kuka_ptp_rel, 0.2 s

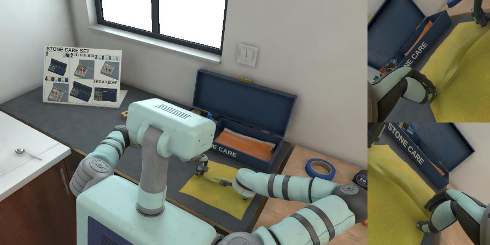R joints 106 63 -98 132 -160 86 -100, 482 -124 14, 8 0 -100, 100 1 8, 32, tips 12 16 104, 17 59 105, 4 62 105. L joints 75 46 -57 124 89 -123 126, 477 76 15, -5 0 -100, -100 0 5, 0, tips 14 -34 103, 18 -45 104, 4 -37 104. Torso joints 179. Base. Camera -280 -297 849, 70 42 -57, 54 -84 3

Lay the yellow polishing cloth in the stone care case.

R: PTP_REL {A1 -0.08, A2 -0.09, A3 -0.01, A4 -0.18, A5 -0.02, A6 -0.08, A7 -0.01}
R: GRIP(32.3)
R: SET_thumb({thumb_x -0.2, thumb_y -13.3, thumb_z 3.4})
R: SET_index({index_x 0.0, index_y 7.8, index_z 2.0})
R: SET_middle({middle_x 0.0, middle_y 4.6, middle_z 2.1})
L: PTP_REL {A1 -0.02, A2 0.00, A3 0.01, A4 -0.03, A5 -0.02, A6 0.03, A7 -0.05}
